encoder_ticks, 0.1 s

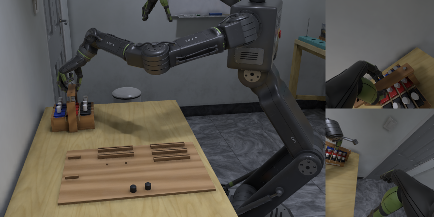R joints 116 10 -80 100 -99 100 -92, 424 52 386, 0 0 -100, 100 0 0, 96, tips 15 -12 123, 21 106 124, 4 106 125, -13 107 122, -28 104 102. L joints 71 42 -63 67 41 -74 54, 659 376 149, 0 3 -100, -86 -51 -2, 23, tips 16 -27 125, 24 -65 125, 5 -64 125, -10 -43 55, -22 -41 51. Torso joints 427. Base. Camera -165 1526 611, 33 -87 -37, -93 -36 0
3369,2158,1140,3184,917,3185,1006,96,15,-12,123,21,106,124,4,106,125,-13,107,122,-28,104,102,2859,2522,1328,2813,2511,1200,2662,23,16,-27,125,24,-65,125,5,-64,125,-10,-43,55,-22,-41,51,427,0,0,2048

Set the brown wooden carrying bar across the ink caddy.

3369,2157,1140,3184,917,3185,1006,96,15,-12,123,21,106,124,4,106,125,-13,107,122,-28,104,102,2843,2546,1353,2827,2539,1237,2657,8,16,-49,118,22,-57,122,5,-52,120,-10,-43,55,-21,-41,51,427,0,0,2048
